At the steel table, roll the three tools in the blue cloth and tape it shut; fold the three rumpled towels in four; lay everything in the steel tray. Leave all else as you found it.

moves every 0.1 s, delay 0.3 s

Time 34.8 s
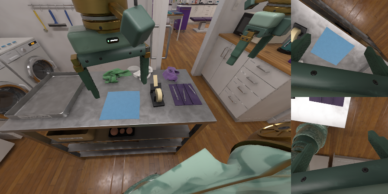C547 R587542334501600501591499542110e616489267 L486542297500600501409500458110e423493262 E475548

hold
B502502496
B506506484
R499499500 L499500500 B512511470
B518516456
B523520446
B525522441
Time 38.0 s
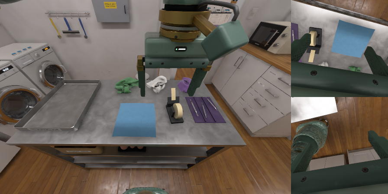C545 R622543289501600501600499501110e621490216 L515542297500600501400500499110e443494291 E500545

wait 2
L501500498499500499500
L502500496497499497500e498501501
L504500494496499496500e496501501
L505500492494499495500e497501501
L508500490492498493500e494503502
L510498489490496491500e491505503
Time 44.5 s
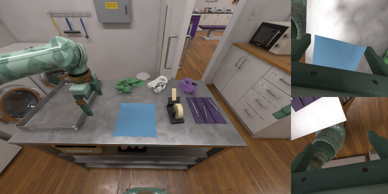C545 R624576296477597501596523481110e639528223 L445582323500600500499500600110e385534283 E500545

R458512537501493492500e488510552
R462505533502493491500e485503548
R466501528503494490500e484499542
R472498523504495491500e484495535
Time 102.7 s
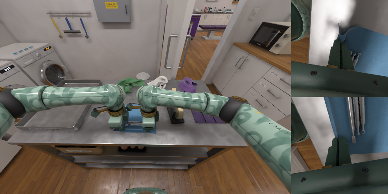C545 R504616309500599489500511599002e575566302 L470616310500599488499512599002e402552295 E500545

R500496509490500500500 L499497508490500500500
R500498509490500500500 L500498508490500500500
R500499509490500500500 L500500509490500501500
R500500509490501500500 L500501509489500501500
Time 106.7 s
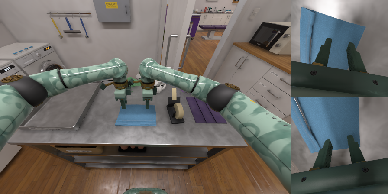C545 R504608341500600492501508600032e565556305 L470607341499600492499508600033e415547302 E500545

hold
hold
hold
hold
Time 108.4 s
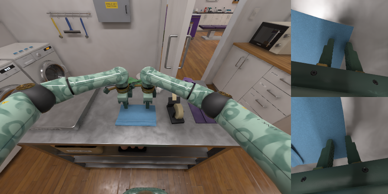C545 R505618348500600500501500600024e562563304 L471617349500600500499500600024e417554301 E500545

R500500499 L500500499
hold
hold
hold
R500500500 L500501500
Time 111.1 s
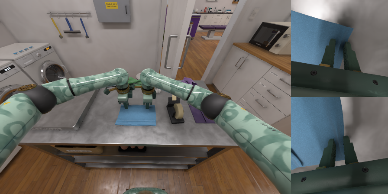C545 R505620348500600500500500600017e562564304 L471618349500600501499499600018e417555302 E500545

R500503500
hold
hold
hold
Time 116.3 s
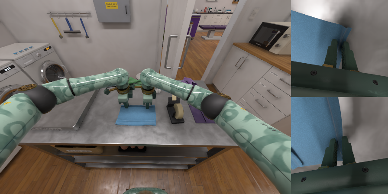C545 R505620348500600500500500600011e562564304 L471618349500600501499499600011e417555302 E500545

hold
R501503499500500500497 L499503499500500500497
hold
R500503500499500500505
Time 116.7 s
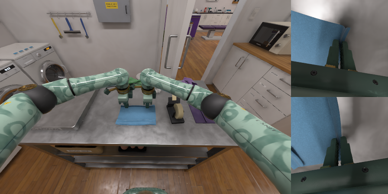C545 R505620348500600500500500600007e562564304 L471618349500600500499500600006e418555302 E500545

L500504500499500500505
R500503500500500500495
L500503499499500500495
hold
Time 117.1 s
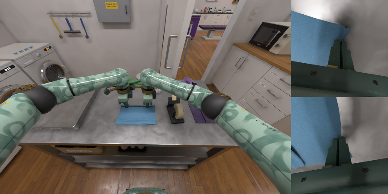C545 R505620348500600500500500600003e562564304 L471618349500600501499499600002e417555302 E500545

hold
hold
hold
hold
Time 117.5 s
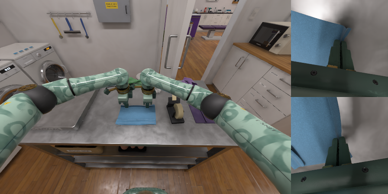C545 R505620348500600500500500600002e562564304 L471618349500600500499500600002e418555302 E500545

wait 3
R501500499 L499502499
R501498499 L499499498
R500492498 L500494497
R500487496 L500489496
R501484495 L499485494
R501483494 L500484493501501501500
R501483492501500500500 L500484492
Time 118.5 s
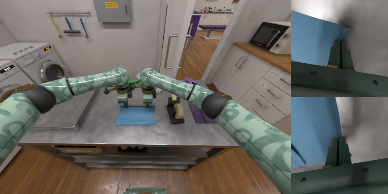C545 R505618348500600500500500600002e562564303 L471617348500600500499500600002e417554301 E500545

R500484489 L499484490501500500500
R500485488501500500500 L499485488502500500500
R501486487502500500500 L499486488502500500500
R501487486502500500500 L500487487502500500500
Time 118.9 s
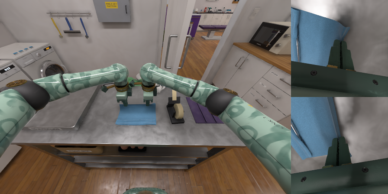C545 R505611345500600501500499600002e566560304 L471611345499600501500499600002e414550301 E500545

R501488486502500499500 L500487486502500500500
R501489485502500499500 L499488485502500500500
R501489484502500500500 L499489484502500500500
R501491483502500500500 L500491484502500501500
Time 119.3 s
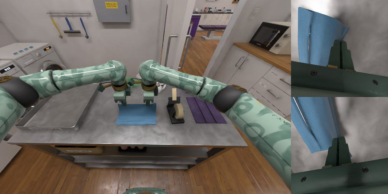C545 R505605340499600505501495600002e570557305 L471604340500600505500495600002e410546300 E500545

R502492483502500499500 L500492484502500501500
R502494483502500499500 L499493483502500500500
R501495482502500499500 L499495482502500500500
R501496482502500499500 L499496482503499501500
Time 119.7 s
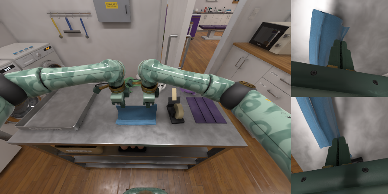C545 R505600333499600509501491600002e574554305 L471600333500600508500492600002e406542298 E500545

R501497482503500500500 L499497482503499501500
R501499482503500500500 L499499482503500500500
R502501481503500499500e503501499 L499501482503500500500
R501503481503500499500 L499502482503500501500
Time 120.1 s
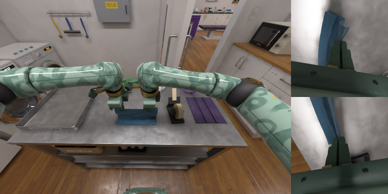C545 R505598325500599512501488599002e576551305 L471597326500599513499487599002e403540297 E500545

R501504482503500499500 L499503482503500501500
R502506483503500500500 L499505482504500501500
R502507484503500500500 L499507484504500500500
R501509484503500499500 L499509485503500500500
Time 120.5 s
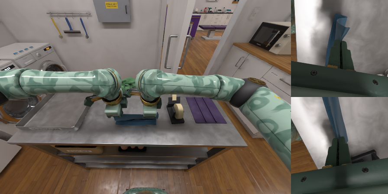C545 R505598318499598518500482598002e578551305 L471597318500598517499483598002e401539295 E500545

R501511485503500499500 L498511485503500501500
R501512486503500499500 L498512486503500501500
R502513487503500499500 L499513487503500501500
R502514488503501500500 L499514488503500501500
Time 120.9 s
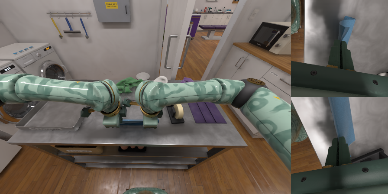C545 R505601310499597523500477597002e578551305 L471600311500597523499477597002e400540295 E500545

R501516489504501500500 L498516489504500501500
R501517491504500499500 L498517491504500500500
R501517492503500499500e497515498 L499517492503500500500
R501516494503500499500 L499516494503499501500
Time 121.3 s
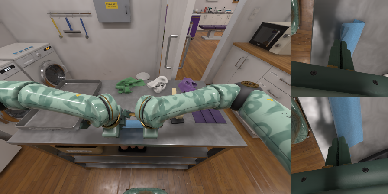C545 R505607305499596527501473596002e577554304 L471606305500596527500473596002e400544295 E500545

R502514496 L499514495503499501500
R502510496502500499500 L499510496
R501506497 L498506498501500501500
R501503499 L498503499
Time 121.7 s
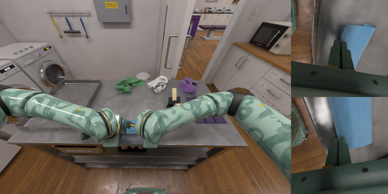C545 R505613301499595532501468595002e575560303 L471613302500595532499468595002e401549295 E500545

hold
hold
hold
hold
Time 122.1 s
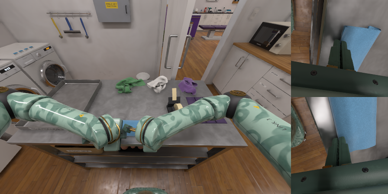C545 R505616300499594534501466594002e575562303 L471616301500594534499466594002e402552295 E500545

R501501500500500499510 L499500500500500501510
R501501500500500499507 L499500500500500501507
R501500500500500499507 L500500500500500500504
R500499499499500500500 L501500499499499500500
R499499497497500500500 L501499498497499501500
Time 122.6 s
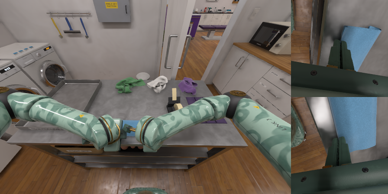C545 R505616300499594534501466594007e575562303 L471616301500594534500466594010e402552295 E500545

R499499495495500500500 L501498496495500501500
R499498494493500500500 L500497493493500500500
R500495493491501500500 L500494494491500500500
R500491495491502500500 L499491496491500500500
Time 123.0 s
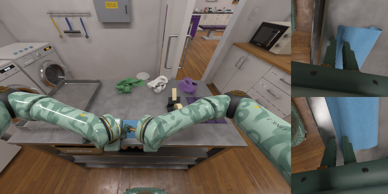C545 R505616300500595532500468595014e575562303 L471616300499595532499468595014e402551295 E500545

R500486498492503500500 L498487498492500500500
R500483500493503500500 L498484500493500500500
R500484501494503500500 L498484502494500500500
R500486502495503500500 L498485502495500500500
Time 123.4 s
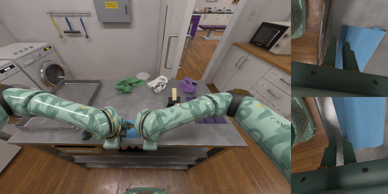C545 R505614298500598520502480598014e575560303 L471613298499598520499480598014e401548295 E500545

R500490501496503500500 L499489501496500500500
R500494501 L499494501498500500500
R500496500499500500500 L500497501499500500500
R500498500e501504499 L500499500
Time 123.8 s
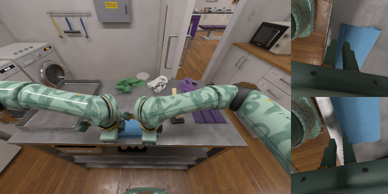C545 R505608298501599511506489599014e576554305 L470607298499599511499489599014e399543294 E500545

R500500500e501505499
hold
hold
hold
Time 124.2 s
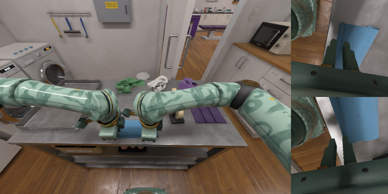C545 R505606298501600509507491599014e576553305 L470605299500600509499491600014e399542294 E500545

R499499500500502500500 L498499501
R499499501500504501505 L496499502
R498498502499508501500 L493498505499500500500
R497497504498511500504 L490497507498500500500
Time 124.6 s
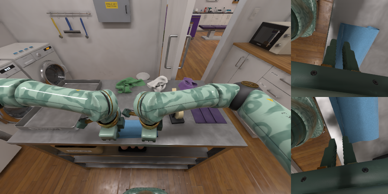C545 R505606298501600509508491599014e576554305 L470605299500600509499491600014e399542294 E500545

R496497505498514500500 L486497509498500500500
R495497506499516501505 L484497510498500500500
R495496506499516501500 L484496510
R496496506498516501504 L484496511499500500500
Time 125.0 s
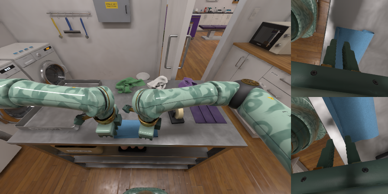C545 R504605300501600507521493597023e575552305 L466604301500600507499493600014e396542292 E500545

R496496506498516501500 L484497511498500500500
R495496506498516501505 L485497511498500500500
R495496506498516501500e496497501 L485496510498500500500
R495497506498516501503e496497501 L484496511498500501500
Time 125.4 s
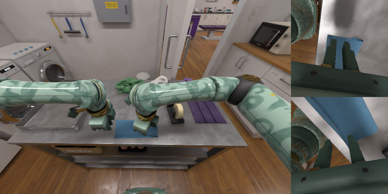C545 R502604303501600504545496589032e574549306 L459603306500600504499496600014e390541288 E500545

R495499506499516500500e496497501 L486497510
R495500506499516500500 L489498510499500500500
R493501506500516501500 L491499510
R493502506500516500504 L493499510
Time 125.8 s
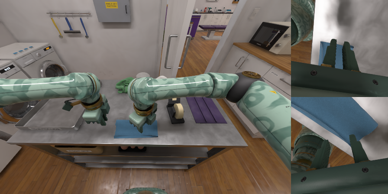C545 R499602306500600501566499575040e572546306 L452601311500600501499499600014e386541284 E500545

R494503506500516500500 L494499510
R493504505500515500500 L495500510
R493504505500516500500 L495500510
R493504506500516500503 L495499510
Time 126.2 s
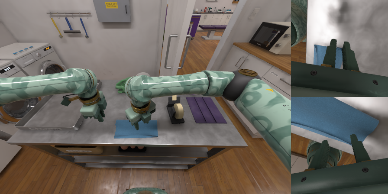C545 R497603309500600500583500556044e569545307 L448601316500600500499500600014e385541283 E500545

R492504506501516500500 L495499510
R492503506501516500500 L495500510
R493503506500516501500e494502500 L495500510
R494504505500516501503e494504500 L495500510
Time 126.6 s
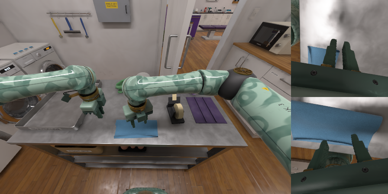C545 R493605311500600500594500535047e566544307 L446601320500600500499500600014e385541283 E500545

R494504505500514500500 L496500509
R494503504500512500500 L497499507
R496501502500509500500 L497499505
R498500502501505500500 L498499503
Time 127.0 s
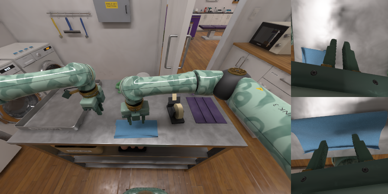C545 R490607314500600500599500511050e563544307 L443601325500600500499500600014e385541283 E500545

R499500501501502500500
L500500500
hold
hold
